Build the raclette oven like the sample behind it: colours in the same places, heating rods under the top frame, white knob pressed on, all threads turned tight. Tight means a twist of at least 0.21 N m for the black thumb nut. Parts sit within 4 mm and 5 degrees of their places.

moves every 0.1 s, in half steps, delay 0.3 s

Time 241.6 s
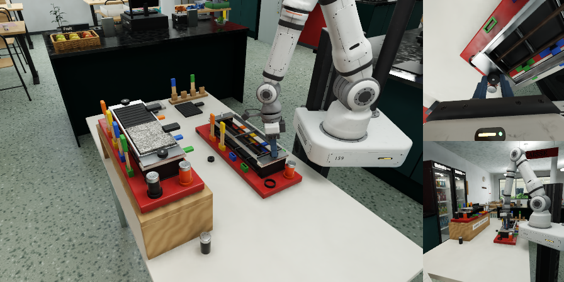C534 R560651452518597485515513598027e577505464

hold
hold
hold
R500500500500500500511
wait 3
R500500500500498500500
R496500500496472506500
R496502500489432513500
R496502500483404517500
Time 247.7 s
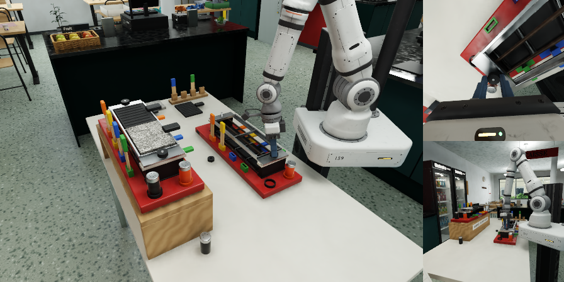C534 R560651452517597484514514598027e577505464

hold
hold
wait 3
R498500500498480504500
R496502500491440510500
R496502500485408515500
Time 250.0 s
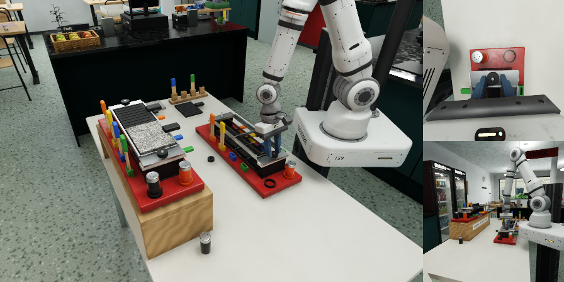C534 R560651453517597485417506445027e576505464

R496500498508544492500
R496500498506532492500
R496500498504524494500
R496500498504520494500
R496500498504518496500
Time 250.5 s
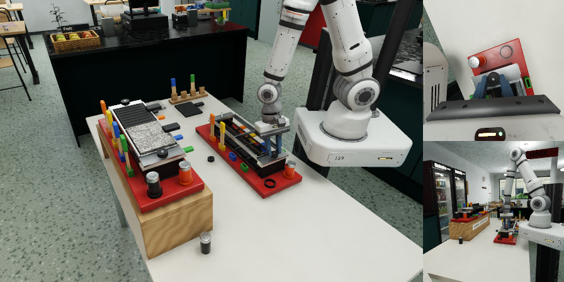C534 R560651453516598485403512477027e577505464

R496500498502518496500
R496500498504526494500
R496500498506538492500
R496500498508546490500
R496502498508550490500
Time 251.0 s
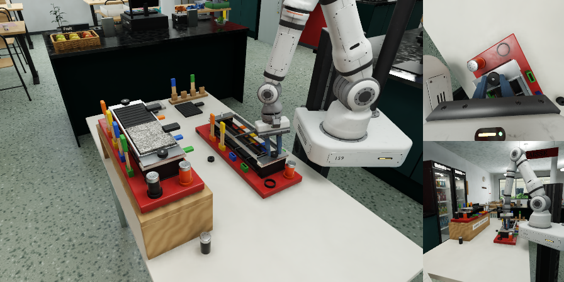C534 R560651453516598485401515493027e577505464

R496502498508552490500
R496502498508552490500
R496502498508552490500
R496502498508550490500
R496502498508550490500
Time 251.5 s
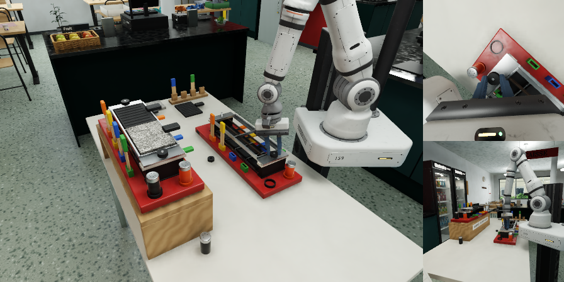C534 R560651453516598485408520532027e577505464

R496502498508552490500
R496502498510552492500
R496502498510550492500
R496502498508550492500
R496502500508552494500
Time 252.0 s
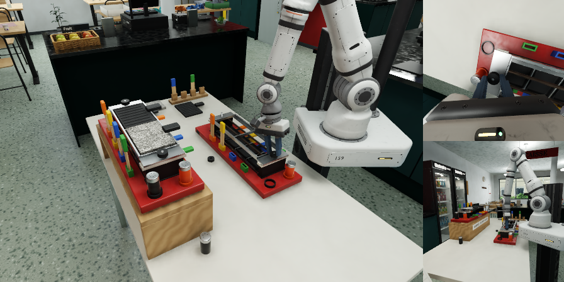C534 R560651452517597485432523569027e577505464

R496502500510552494500
R496502500510550492500
R496502500510550494500
R496502500510552494500
R496502500510552494500
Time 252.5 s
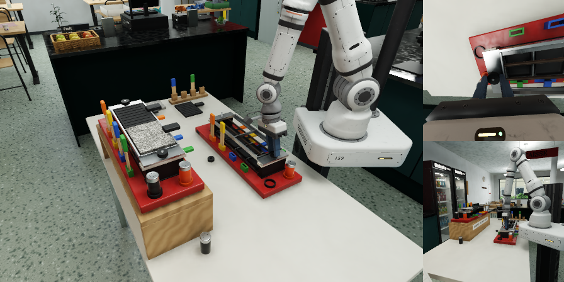C534 R560651452517597485468520593027e576505464

R496502500510552492500
R496502500508540494500
R496504500506522498500
hold
hold
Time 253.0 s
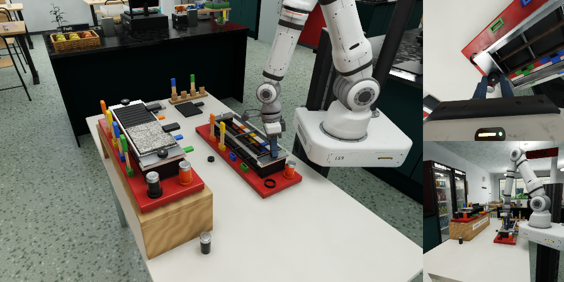C534 R560651452517597484511514598027e577505464

R498500500500500500500
hold
hold
hold
R500500500500500500500
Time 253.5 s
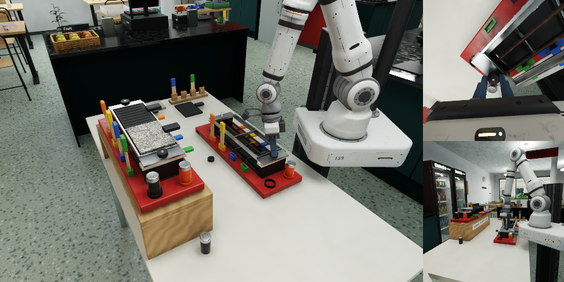C534 R560651452517597484516513598027e577505464

hold
hold
hold
R500500500500500500511
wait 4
R498500500498478504500
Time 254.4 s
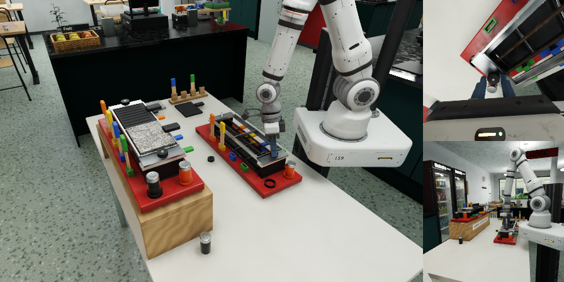C534 R560651452517597484515513598038e577505464

R496502500491438512500
R496502498485406517500
R500502500483394517500
R500500500483392517500
R500500500481392517500
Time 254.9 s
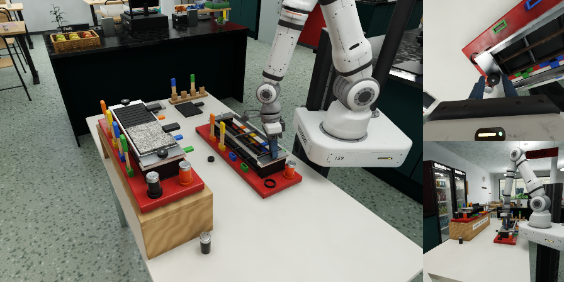C534 R559651452517597485478519596038e576505464

R500500500481394517500
R500500500481394517500
R500500500483394517500
R500500498483392517500
R500500498481392517500
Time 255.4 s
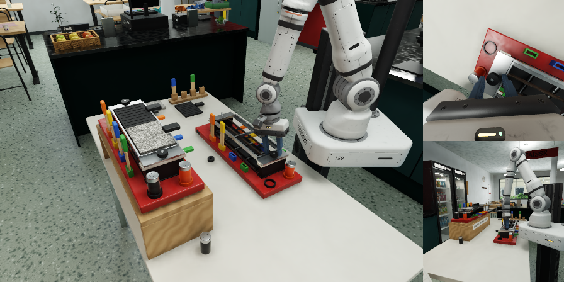C534 R559651452517597485408521534038e576505464

R500500500481394517462
R500500502487422513500
hold
R500500500502506498500
R498500498506534496500
